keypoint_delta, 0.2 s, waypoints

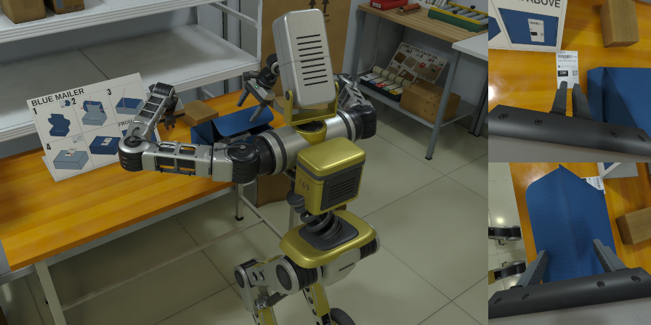R 12 854 1546, -49 87 -3, -54 -28 80, 80. L -265 880 1486, -5 87 50, 93 -15 34, 10. Base. Camera 1792, 0 57 82, 100 0 0

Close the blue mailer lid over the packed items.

R501505499497499504502501497 L511505554538500492529508494 B500500500
